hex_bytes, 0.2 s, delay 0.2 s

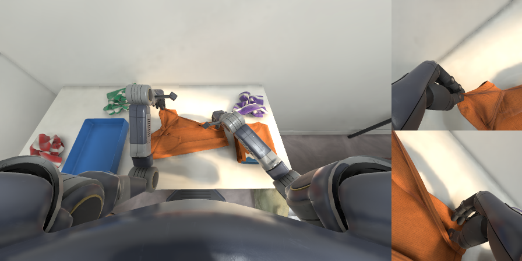R 112 642 376, 0 100 0, -18 0 98, 15, tips 15 31 124, 21 61 125, 4 61 125, -12 56 121, -28 58 109. L -169 531 417, 0 100 -1, 1 -1 -100, 0, tips 15 -42 125, 22 -50 126, 5 -48 126, -13 -47 122, -28 -49 109. Base. Head 0 62. Camera 660, 0 88 47, 100 0 0

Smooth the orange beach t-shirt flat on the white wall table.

800800800800800800D6B8008008008008008008008008008008008008008008007E1770892800800800FFF800800800800800800800800800800800800800800800800800800800800
